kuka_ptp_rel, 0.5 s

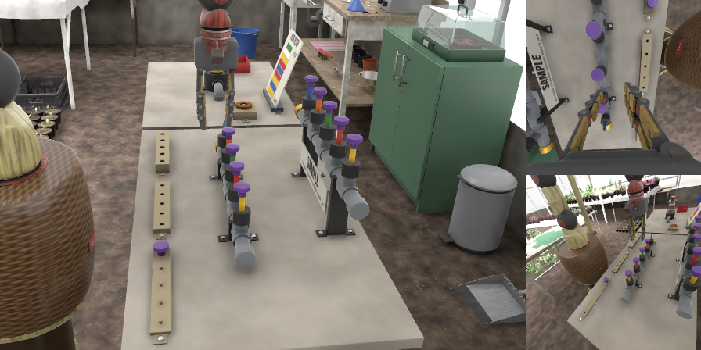R joints -16 -3 31 105 1 47 -81, 474 128 216, 0 1 -100, -99 -11 0, 44. Torso joints 249. Camera 505 -1079 697, 6 89 -46, 100 -5 4

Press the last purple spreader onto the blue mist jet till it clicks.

PTP_REL {A1 12.46, A2 -5.43, A3 3.72, A4 8.73, A5 -0.07, A6 -6.96, A7 -12.43}
